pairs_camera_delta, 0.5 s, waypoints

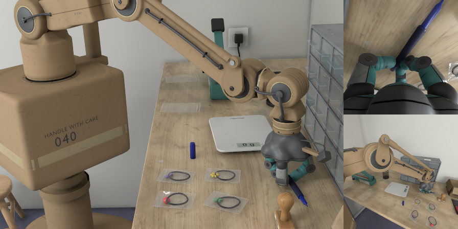R 257 145 1024, 7 92 38, -99 11 -8, 8, tips 0 -22 109, 9 5 110, -9 5 109. Camera 560, -5 -92 -39

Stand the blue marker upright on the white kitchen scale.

position x=-1 y=-25 z=-10 rotation rx=+0.2 ry=+0.7 rz=+0.4 grip=-8 thumb thumb_x=+0 thumb_y=+5 thumb_z=-3 index index_x=-5 index_y=-3 index_z=-5 middle middle_x=+5 middle_y=-3 middle_z=-5
